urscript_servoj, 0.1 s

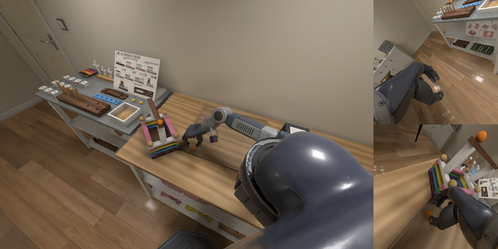R joints 87 65 -98 96 89 -56 -44, 432 -311 64, 0 0 -100, 68 73 0, 32, tips 15 24 124, 24 71 126, 6 71 125, -10 40 66, -21 39 60. L joints 87 55 -50 118 57 -101 12, 386 410 251, 0 0 -100, -99 -17 0, 32, tips 15 -23 124, 23 -70 125, 7 -70 125, -10 -40 66, -22 -39 59. Torso joints 613. Base. Head -34 46. Camera 99 -46 655, 57 -39 -72, -56 -83 0
servoj([1.5194, 1.1295, -1.7123, 1.6710, 1.5513, -0.9819, -0.7652]) # right
rq_move(170) # right
set_thumb([0.015, 0.024, 0.124]) # right
set_index([0.024, 0.071, 0.126]) # right
set_middle([0.006, 0.071, 0.125]) # right
set_ring([-0.010, 0.040, 0.066]) # right
set_little([-0.021, 0.039, 0.060]) # right
servoj([1.5244, 0.9663, -0.8665, 2.0566, 1.0003, -1.7691, 0.2095]) # left
rq_move(171) # left
set_thumb([0.015, -0.023, 0.124]) # left
set_index([0.023, -0.070, 0.125]) # left
set_middle([0.007, -0.070, 0.125]) # left
set_ring([-0.010, -0.040, 0.066]) # left
set_little([-0.022, -0.039, 0.059]) # left
set_torso([0.613])
set_base([0.000, 0.000, 0.0000])
set_head([-0.6001, 0.8044])

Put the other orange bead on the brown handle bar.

servoj([1.5246, 1.1101, -1.7264, 1.6583, 1.5373, -0.9699, -0.7814]) # right
rq_move(169) # right
set_thumb([0.015, 0.023, 0.124]) # right
set_little([-0.022, 0.039, 0.059]) # right
rq_move(169) # left
set_middle([0.006, -0.071, 0.125]) # left
set_little([-0.021, -0.039, 0.058]) # left
set_base([0.000, 0.000, -0.0002])
